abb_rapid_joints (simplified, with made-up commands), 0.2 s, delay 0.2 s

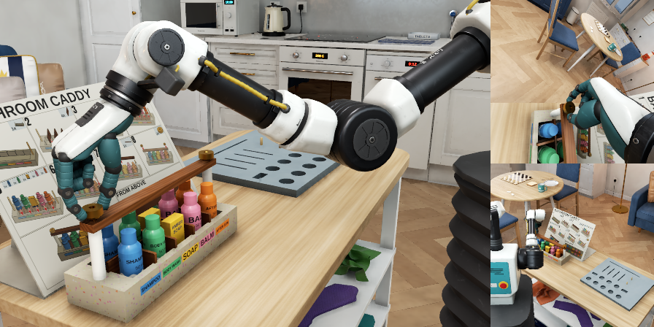R joints 59 -6 68 4 -86 -13, 702 -163 160, -1 0 -100, 95 31 -1, 8, tips 7 32 124, 23 65 125, 6 45 70, -10 41 62, -22 41 56. Torso joints 294. Base. Camera 655 492 429, -23 -92 -32, -97 24 -1
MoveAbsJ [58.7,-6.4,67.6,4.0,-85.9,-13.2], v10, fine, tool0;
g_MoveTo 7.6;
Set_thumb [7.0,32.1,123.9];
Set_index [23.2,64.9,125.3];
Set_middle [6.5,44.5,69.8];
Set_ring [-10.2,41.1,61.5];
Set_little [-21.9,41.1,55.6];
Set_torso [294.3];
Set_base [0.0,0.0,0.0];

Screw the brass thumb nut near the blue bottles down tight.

MoveAbsJ [58.7,-6.4,67.8,3.9,-86.1,-13.2], v10, fine, tool0;
g_MoveTo 0.0;
Set_thumb [17.8,36.5,122.1];
Set_index [15.9,60.2,123.2];
Set_middle [6.5,44.5,69.0];
Set_ring [-10.2,41.1,61.6];
Set_little [-21.6,41.1,55.7];
